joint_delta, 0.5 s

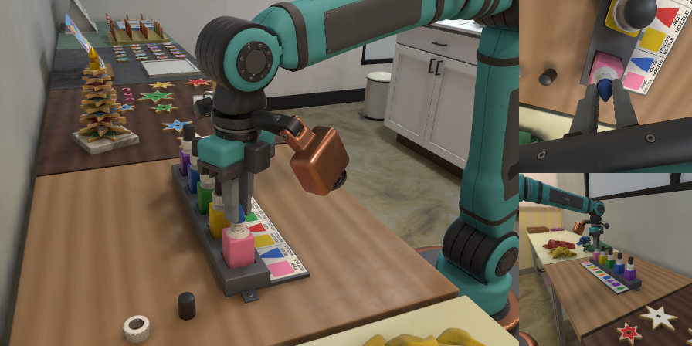R joints -24 7 94 0 79 -111, 676 266 119, 0 -1 -100, -71 -70 0, 17. Base. Camera 717 821 454, -11 -89 -44, -99 12 2

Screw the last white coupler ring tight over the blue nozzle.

R501499494504506483517
